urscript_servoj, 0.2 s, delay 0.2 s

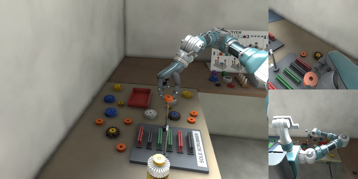R joints 116 66 -103 128 87 -54 61, 454 -90 179, -9 36 -93, 97 23 0, 17, tips 15 24 124, 15 67 125, 6 44 63, -10 42 56, -22 41 51. Torso joints 591. Base. Camera 501 574 538, 12 -88 -45, -99 -14 1
servoj([2.0199, 1.1517, -1.7894, 2.2416, 1.5141, -0.9394, 1.0674])
rq_move(211)
set_thumb([0.015, 0.024, 0.124])
set_index([0.015, 0.067, 0.125])
set_middle([0.006, 0.044, 0.063])
set_ring([-0.010, 0.042, 0.056])
set_little([-0.022, 0.041, 0.051])
set_torso([0.591])
set_base([0.000, 0.000, 0.0000])

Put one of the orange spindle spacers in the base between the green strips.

servoj([1.9764, 1.1576, -1.8218, 2.2560, 1.4417, -0.8962, 1.0888])
rq_move(250)
set_thumb([0.018, 0.038, 0.121])
set_index([0.017, 0.054, 0.122])
set_middle([0.006, 0.045, 0.063])
set_ring([-0.010, 0.043, 0.056])
set_little([-0.022, 0.042, 0.051])
